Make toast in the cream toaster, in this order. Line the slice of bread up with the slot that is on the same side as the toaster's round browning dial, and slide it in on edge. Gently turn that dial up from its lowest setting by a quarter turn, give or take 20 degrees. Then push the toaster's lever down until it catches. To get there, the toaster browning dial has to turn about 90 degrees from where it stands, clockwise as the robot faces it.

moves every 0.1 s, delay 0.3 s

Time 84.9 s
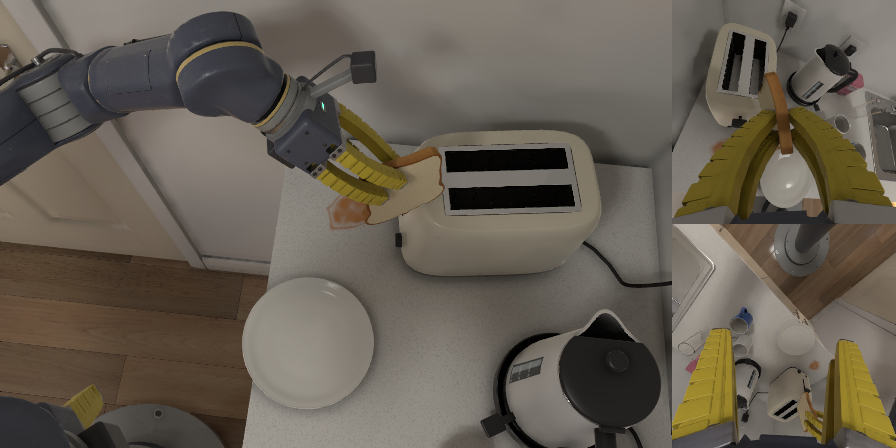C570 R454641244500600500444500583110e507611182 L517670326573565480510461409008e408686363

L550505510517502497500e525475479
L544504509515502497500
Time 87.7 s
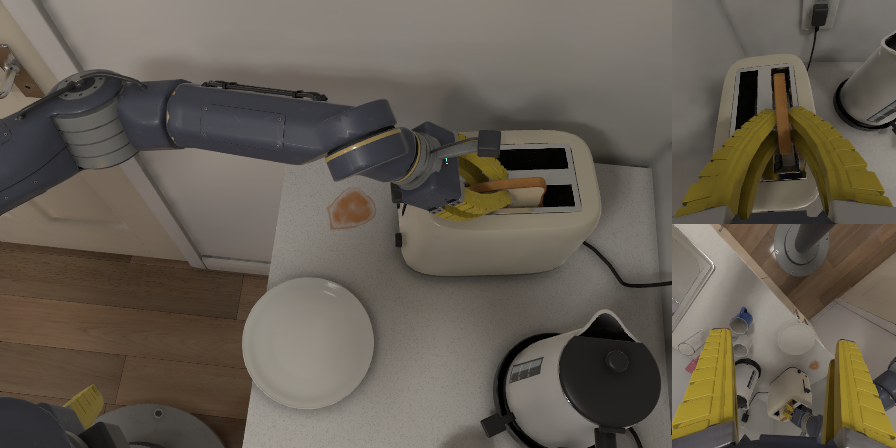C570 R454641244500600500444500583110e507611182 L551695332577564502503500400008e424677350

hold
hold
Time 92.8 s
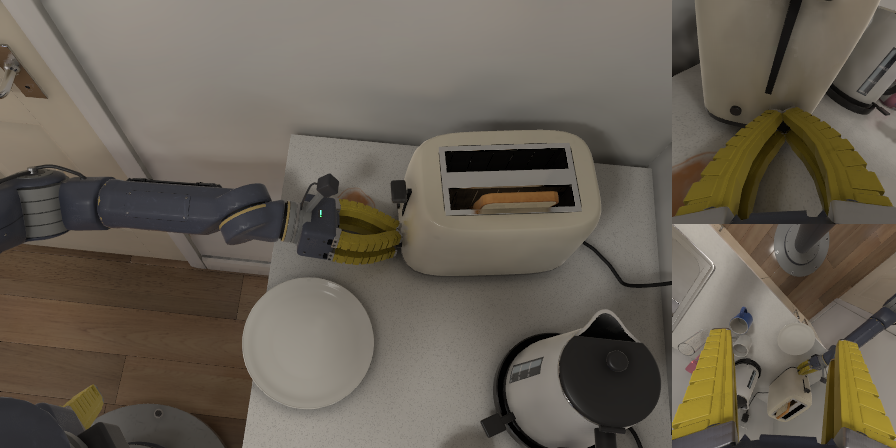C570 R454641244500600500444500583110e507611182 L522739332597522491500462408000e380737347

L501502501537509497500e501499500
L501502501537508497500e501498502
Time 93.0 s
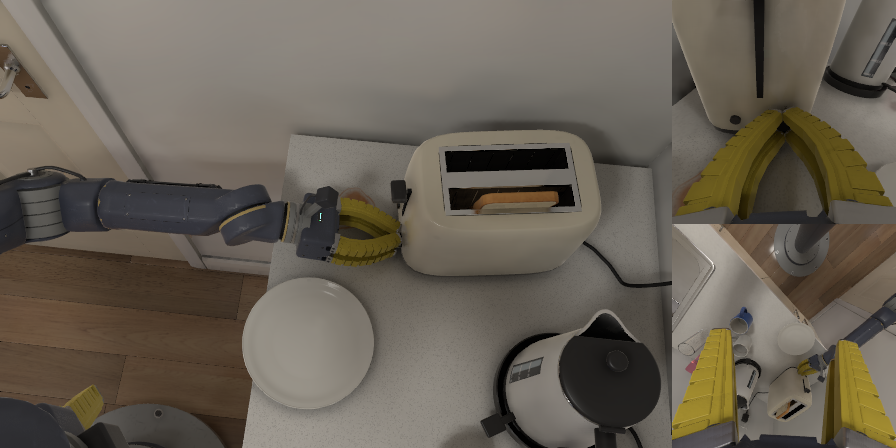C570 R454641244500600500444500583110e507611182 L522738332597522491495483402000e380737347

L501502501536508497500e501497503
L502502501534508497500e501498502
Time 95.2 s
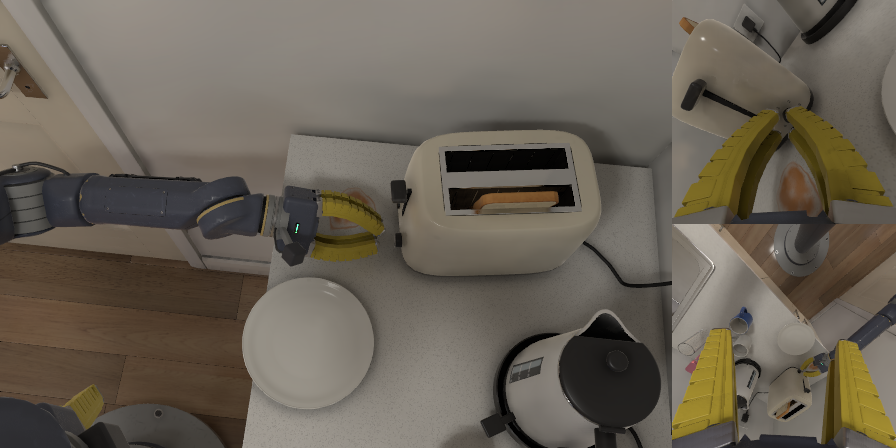C570 R454641244500600500444500583110e507611182 L514733332597521490478569431008e373738349

L498471506482497500500
L497471506482497499500
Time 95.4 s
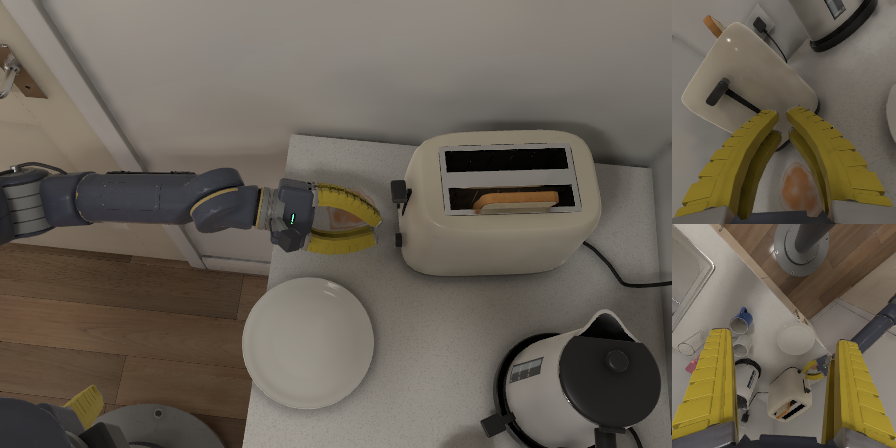C570 R454641244500600500444500583110e507611182 L513727333598520490480560422008e373739349

L497471506482497499500
L498471505482496500500
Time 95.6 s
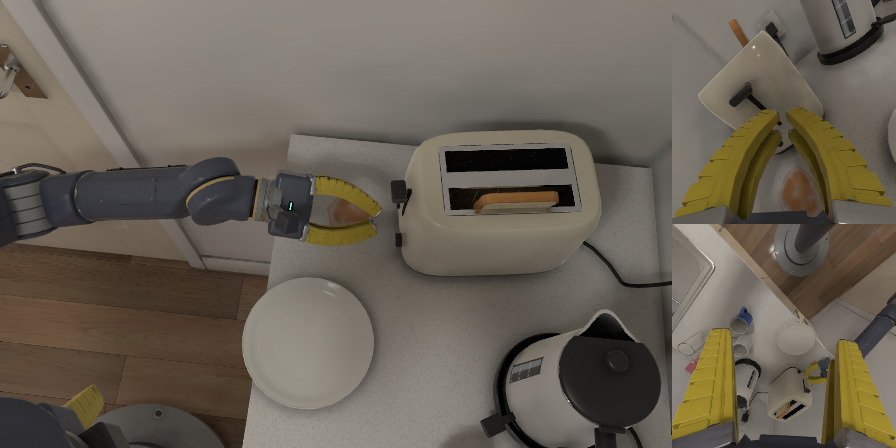C570 R454641244500600500444500583110e507611182 L513721335598518489481548415008e374739348

L500472505483496500500
L503474504483497499500
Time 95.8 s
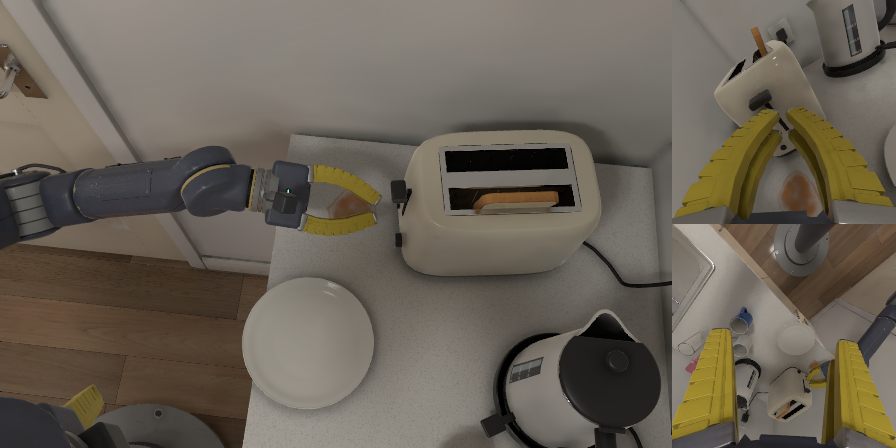C570 R454641244500600500444500583110e507611182 L512715336598517489483537409008e375739347

L508479504486498499500
L512483503489498500500
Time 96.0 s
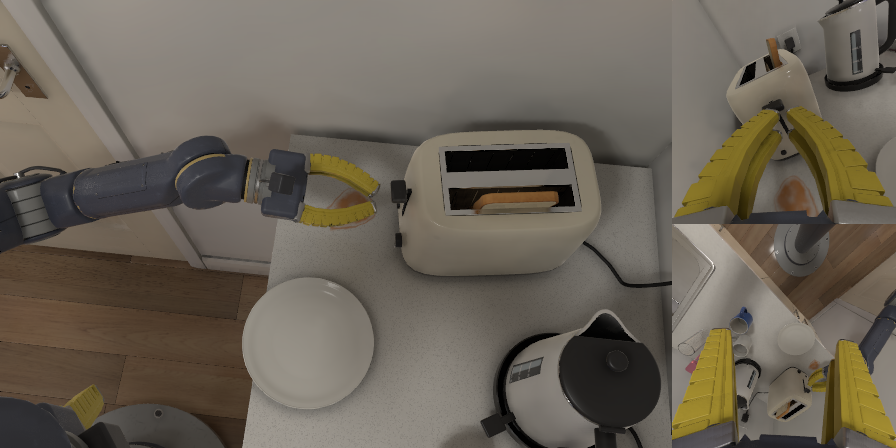C570 R454641244500600500444500583110e507611182 L512709337598515489486525404008e376739346

L516490502492498500500
L517495501495499500500
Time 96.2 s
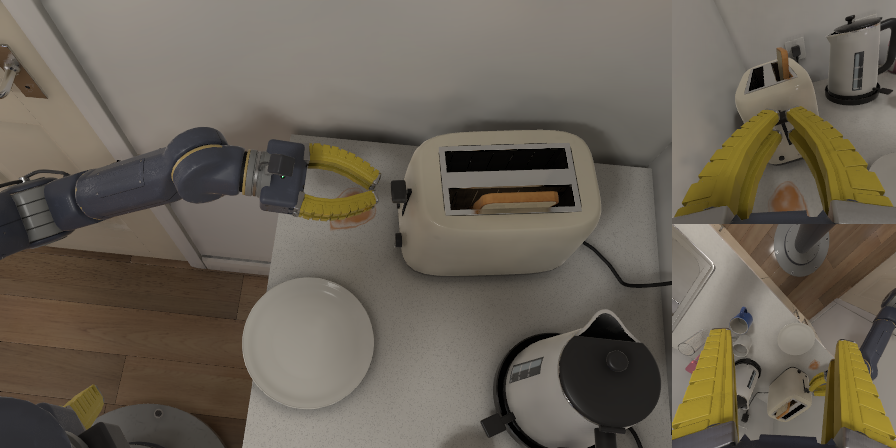C570 R454641244500600500444500583110e507611182 L512704338599514490488513402008e379739344

L516500501
L513501500
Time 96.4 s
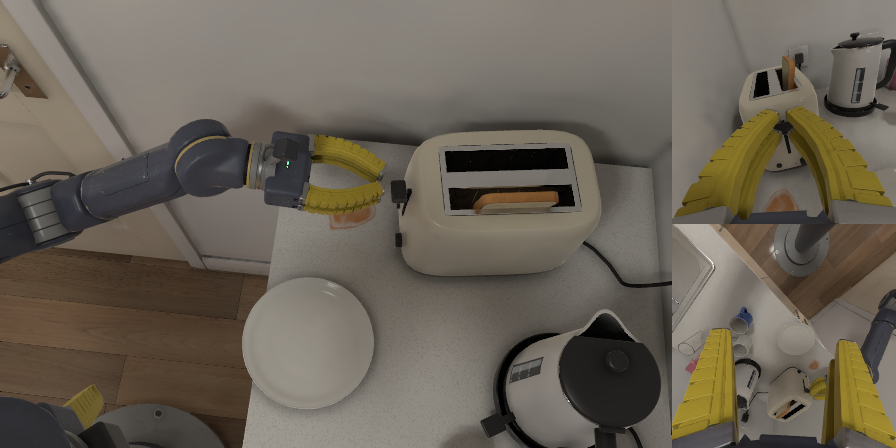C570 R454641244500600500444500583110e507611182 L514701338599513490489506401008e383739343

L507501500
hold
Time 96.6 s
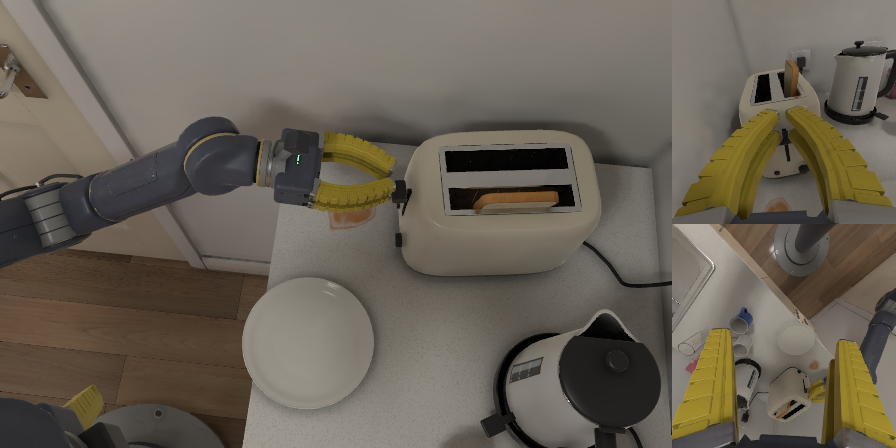C570 R454641244500600500444500583110e507611182 L518699339599512490490501401008e387738341

hold
hold
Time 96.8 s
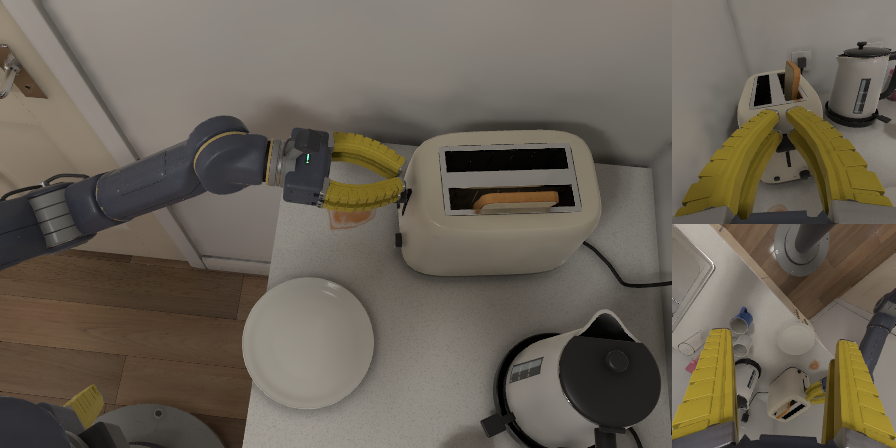C570 R454641244500600500444500583110e507611182 L521699339599512490490500401008e389737341

L500504500
L500509500
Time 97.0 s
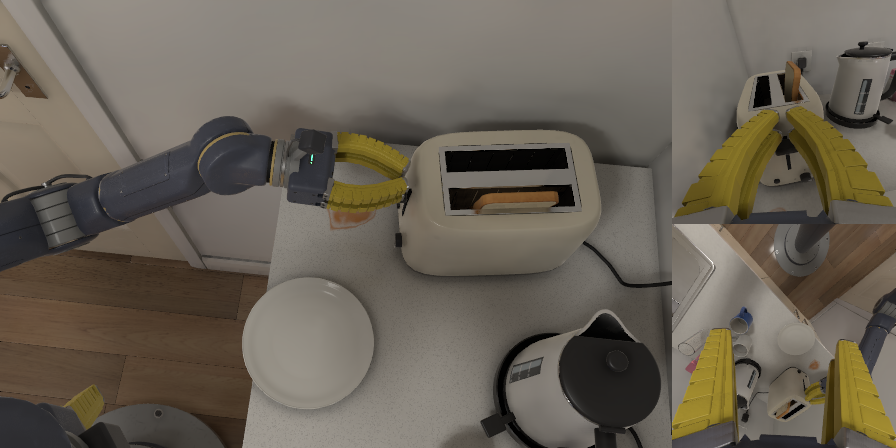C570 R454641244500600500444500583110e507611182 L521699339599512490490500401008e389737341

L500515500
L500518500
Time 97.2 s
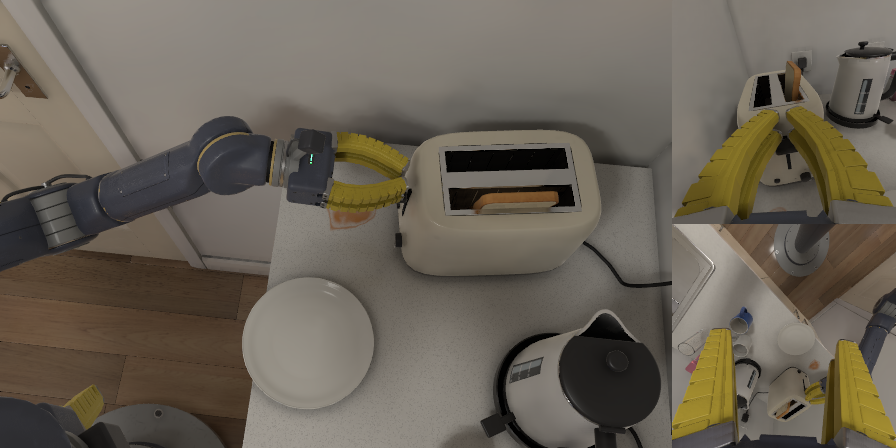C570 R454641244500600500444500583110e507611182 L521699339599512490490500401008e389737341

L500522500
L500525500
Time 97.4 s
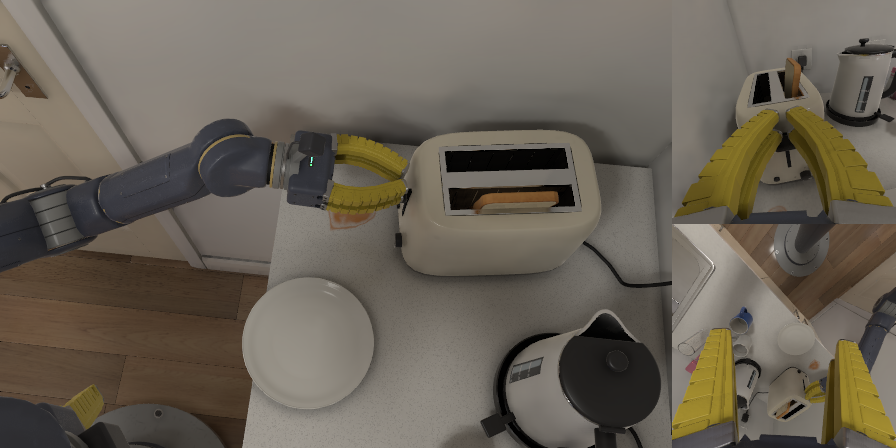C570 R454641244500600500444500583110e507611182 L521702339599512490490500401008e389737340

L500525500
L500525500
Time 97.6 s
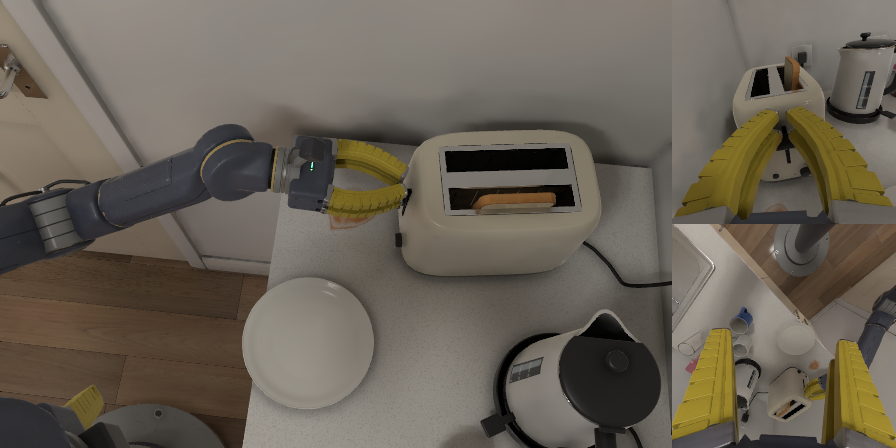C570 R454641244500600500444500583110e507611182 L521705339599512490490500401008e387739339

L500522500
L500519500
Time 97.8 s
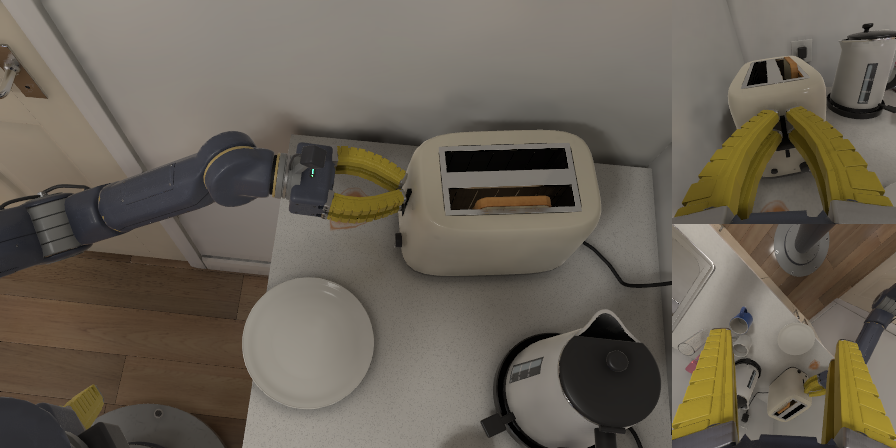C570 R454641244500600500444500583110e507611182 L521710339599512490490500401008e386740338

L500515500
L499510500
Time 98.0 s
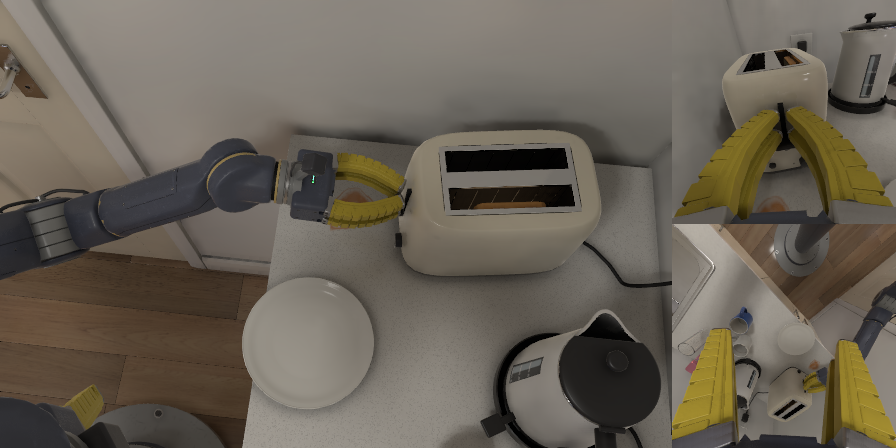C570 R454641244500600500444500583110e507611182 L521715339599512490490500401008e384742337

L499505500
hold
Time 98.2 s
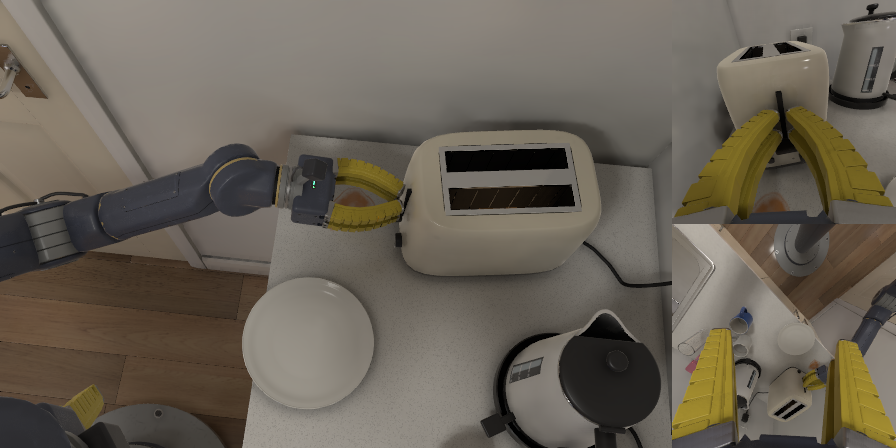C570 R454641244500600500444500583110e507611182 L522719339599512490490500401008e383743336

hold
L494496500500499500540
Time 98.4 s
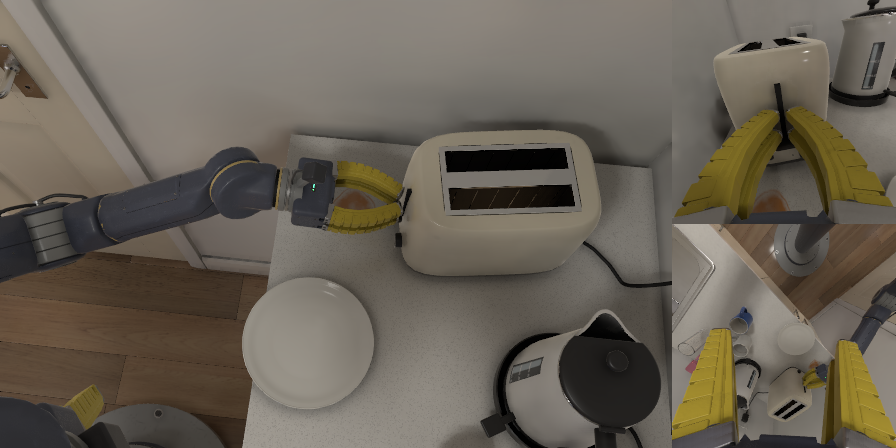C570 R454641244500600500444500583110e507611182 L521721339599512490490500401008e383744336

L487490498500500500540
L480482495500501500540
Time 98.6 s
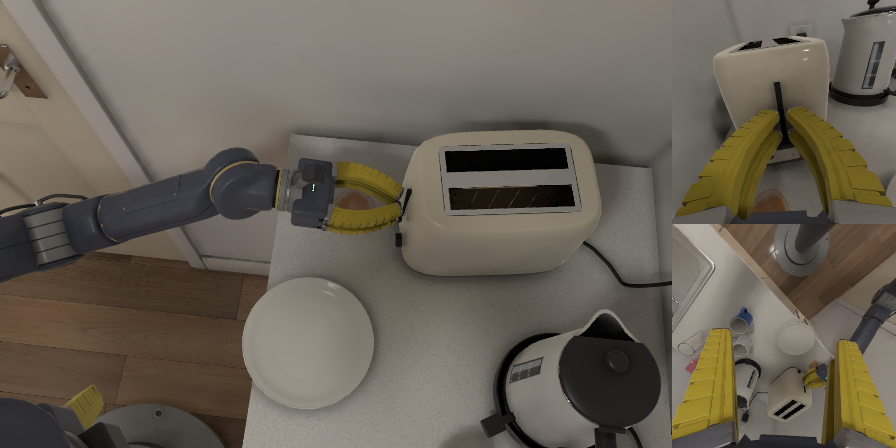C570 R454641244500600500444500583110e507611182 L521721339599512490490500401008e382744336

L479476492500501500540
L481472486499503500540
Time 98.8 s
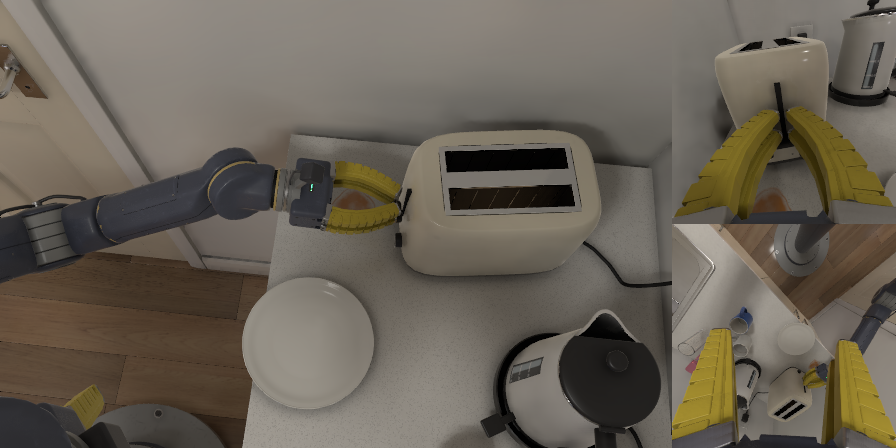C570 R454641244500600500444500583110e507611182 L520720339599512491491500400008e382744335

L483471483500505500540
L486474481500507500540
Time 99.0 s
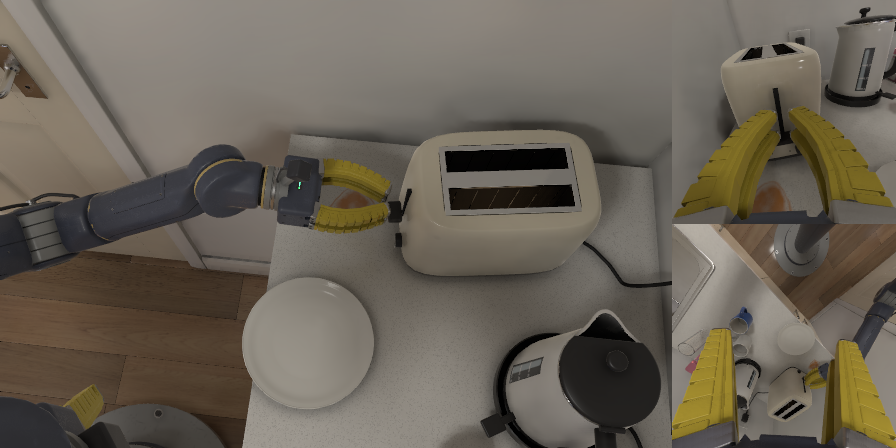C570 R454641244500600500444500583110e507611182 L515716338599512490490500401019e379745336

L489478480500507500540
L492482482500507500540
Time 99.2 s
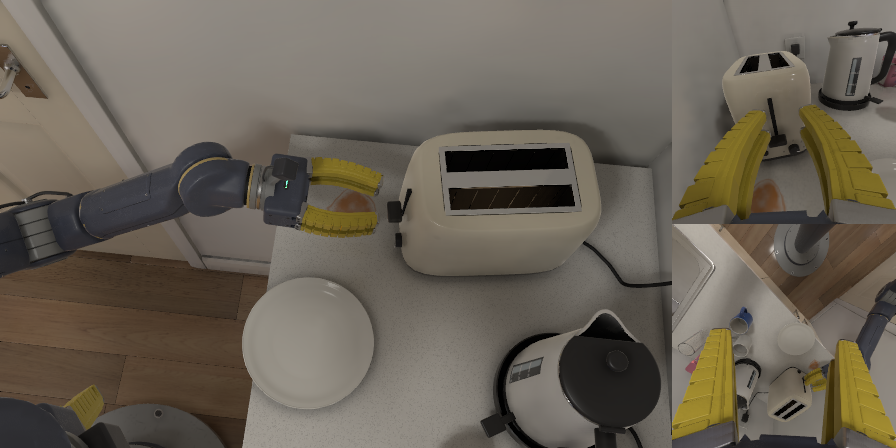C570 R454641244500600500444500583110e507611182 L512710334598512488488500401045e378745337

L494486486500506500540
L497492492500504500531
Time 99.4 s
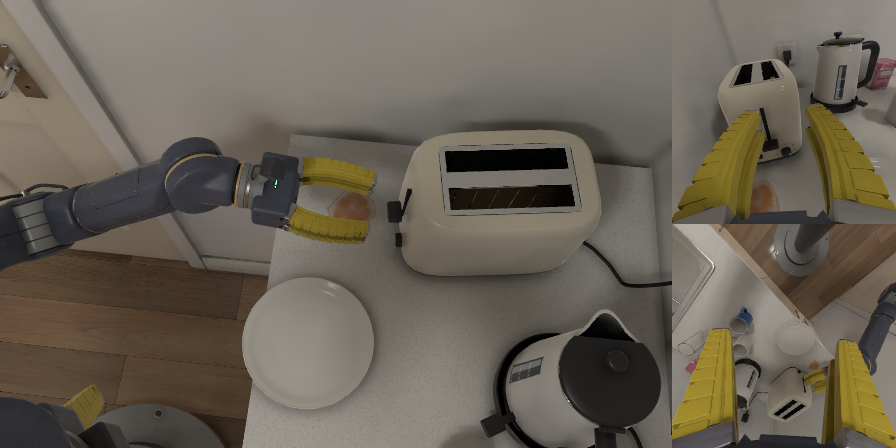C570 R454641244500600500444500583110e507611182 L509705331598512483483500401059e377743340

hold
hold
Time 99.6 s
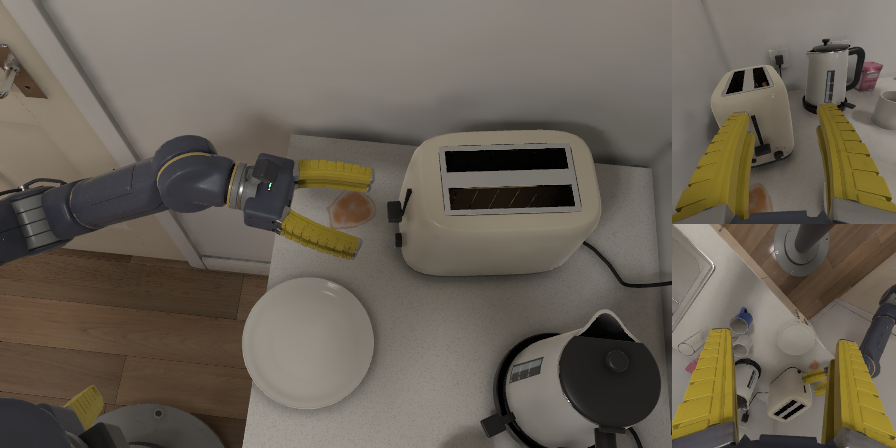C570 R454641244500600500444500583110e507611182 L507702327597512479479500402085e377742342

hold
hold
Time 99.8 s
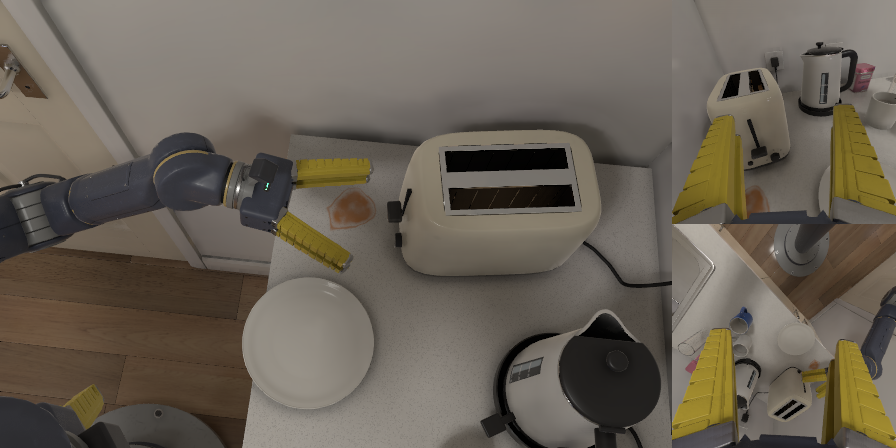C570 R454641244500600500444500583110e507611182 L507700326596513477477500403110e378741343

hold
hold
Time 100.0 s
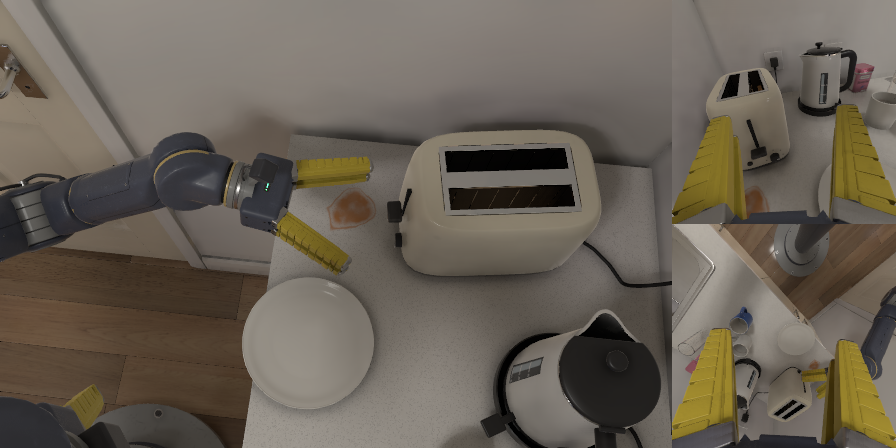C570 R454641244500600500444500583110e507611182 L507700326596512477477500403110e378741343

hold
hold
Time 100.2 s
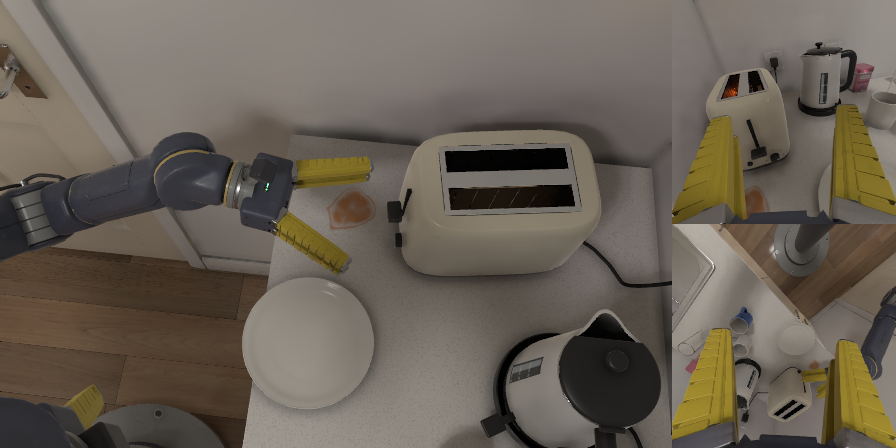C570 R454641244500600500444500583110e507611182 L507700326596512477476500403110e378741343

hold
hold
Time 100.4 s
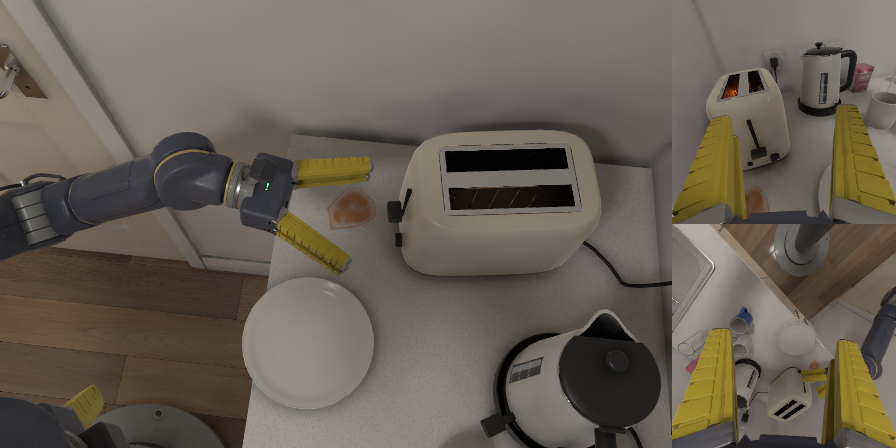C570 R454641244500600500444500583110e507611182 L507700326596512477476500403110e378741343

hold
hold
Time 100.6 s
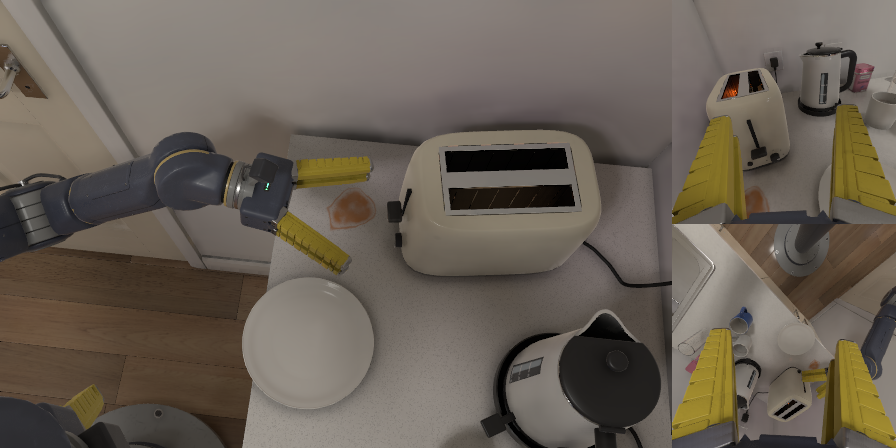C570 R454641244500600500444500583110e507611182 L507700326596512477476500403110e378741343

done
